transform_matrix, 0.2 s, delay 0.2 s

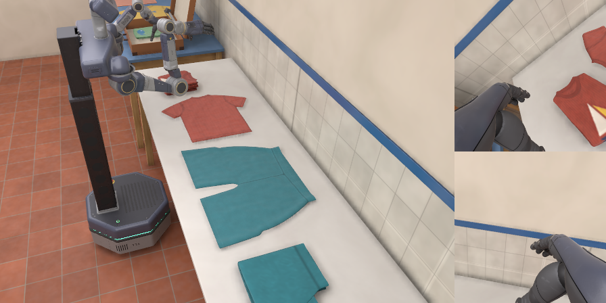R 521 16 454, 47 50 -73, 88 -18 44, 96, tips 15 -12 123, 21 106 124, 4 106 125, -13 107 122, -28 104 102. L 386 429 284, 0 0 -100, -100 0 0, 96, tips 15 12 123, 21 -106 124, 4 -106 125, -13 -107 122, -28 -104 102. Base. Camera -13 -1881 1226, 27 74 -62, 94 -33 1
right matrix: -0.090 0.881 0.465 0.521 0.850 -0.176 0.497 0.016 0.519 0.440 -0.733 0.454; gripper: 0.096; thumb: 0.015 -0.012 0.123; index: 0.021 0.106 0.124; middle: 0.004 0.106 0.125; ring: -0.013 0.107 0.122; little: -0.028 0.104 0.102
left matrix: 0.000 -1.000 -0.003 0.386 -1.000 0.000 -0.003 0.429 0.003 0.003 -1.000 0.284; gripper: 0.096; thumb: 0.015 0.012 0.123; index: 0.021 -0.106 0.124; middle: 0.004 -0.106 0.125; ring: -0.013 -0.107 0.122; little: -0.028 -0.104 0.102
base: 0.000 0.000 0.000

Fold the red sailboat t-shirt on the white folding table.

right matrix: -0.135 0.811 0.570 0.530 0.926 -0.101 0.364 -0.039 0.352 0.577 -0.737 0.452
left matrix: 0.000 -1.000 -0.004 0.386 -1.000 0.000 -0.004 0.429 0.004 0.004 -1.000 0.285
